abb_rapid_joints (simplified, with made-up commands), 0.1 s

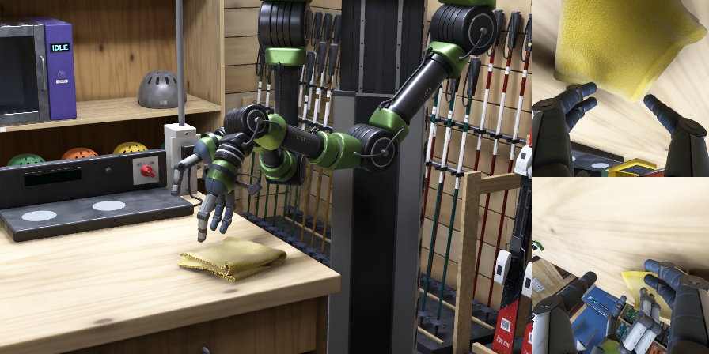R joints -2 -8 134 -44 -62 -132, 527 -311 1007, 56 -25 -79, -54 62 -57, 66, tips 0 -42 145, 12 41 146, -12 41 146. L joints -42 41 72 -18 -71 -139, 611 -238 970, 4 -21 -98, 99 -9 6, 65, tips 0 42 145, 12 -40 146, -12 -40 147. Torso joints 608. Camera 2268 364 1561, -93 -27 -26, -28 96 0
T_ROB_R: MoveAbsJ [-2.1,-8.4,134.4,-44.2,-62.1,-131.7], v10, fine, tool0;
T_ROB_R: g_MoveTo 65.8;
T_ROB_R: Set_thumb [0.0,-42.3,145.1];
T_ROB_R: Set_index [11.5,40.6,146.2];
T_ROB_R: Set_middle [-11.5,40.7,146.4];
T_ROB_L: MoveAbsJ [-42.0,40.6,71.6,-18.0,-70.7,-139.5], v10, fine, tool0;
T_ROB_L: g_MoveTo 65.1;
T_ROB_L: Set_thumb [0.0,41.9,145.4];
T_ROB_L: Set_index [11.5,-40.3,146.4];
T_ROB_L: Set_middle [-11.5,-40.4,146.8];
Set_torso [608.0];

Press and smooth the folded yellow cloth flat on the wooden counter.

T_ROB_R: MoveAbsJ [-2.1,-8.4,134.3,-44.2,-62.0,-131.7], v10, fine, tool0;
T_ROB_R: g_MoveTo 66.6;
T_ROB_R: Set_thumb [0.0,-42.6,145.1];
T_ROB_R: Set_index [11.5,41.0,146.2];
T_ROB_R: Set_middle [-11.5,41.3,146.3];
T_ROB_L: MoveAbsJ [-43.5,32.3,83.7,-19.3,-67.7,-155.6], v500, fine, tool0;
T_ROB_L: g_MoveTo 65.8;
T_ROB_L: Set_thumb [0.0,42.3,145.4];
T_ROB_L: Set_index [11.5,-40.9,146.4];
T_ROB_L: Set_middle [-11.5,-40.6,146.7];
